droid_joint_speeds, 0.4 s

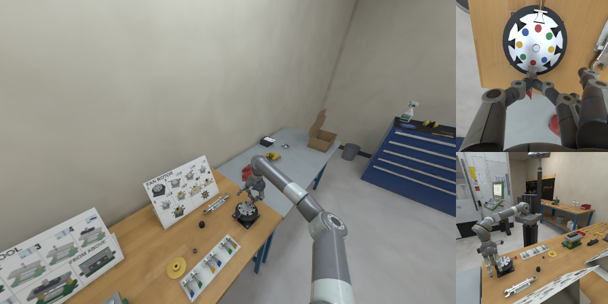R joints 24 99 104 75 123 -125 -149, 708 148 111, -1 1 -100, 47 88 1, 0, tips 0 -11 175, 30 97 176, 0 9 177, -30 95 176. Torso joints 848. Base. Camera 28 174 878, 82 17 -54, 20 -98 0

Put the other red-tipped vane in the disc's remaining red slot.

[0.01, 0.03, -0.01, 0.01, -0.05, 0.03, -0.02, 1.00, 0.000, 0.000, 0.000, 0.000, 0.000, 0.000, 0.000, 0.000, 0.000, 0.000, 0.000, 0.000, 0.000, 0.000, 0.000, 0.000]
